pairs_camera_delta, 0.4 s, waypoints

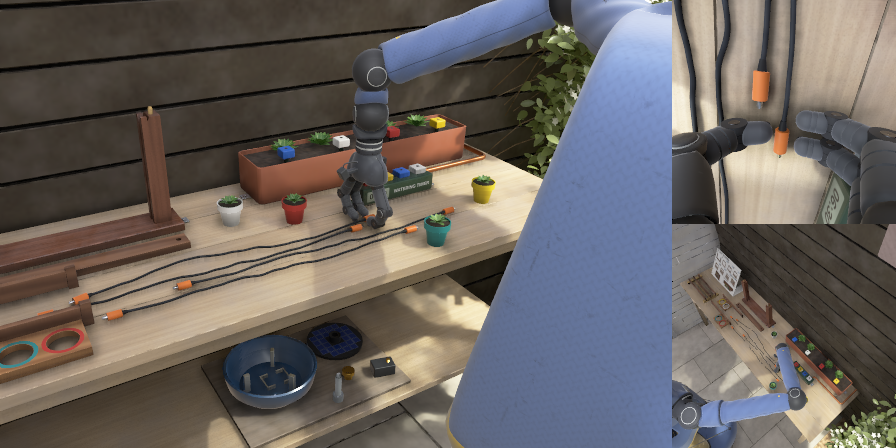R 69 -7 1475, -2 88 47, -58 -39 71, 22, tips 0 -23 158, 15 21 160, -15 22 159. Base. Camera 687, 2 -88 -47

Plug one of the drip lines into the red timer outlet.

position x=+1 y=+2 z=+0 rotation rx=+0.0 ry=+0.0 rz=+0.1 grip=-7 thumb thumb_x=+0 thumb_y=+4 thumb_z=+1 index index_x=+0 index_y=-4 index_z=+1 middle middle_x=+0 middle_y=-4 middle_z=+1 | base forward=+0 left=+0 turn_left=+0.0
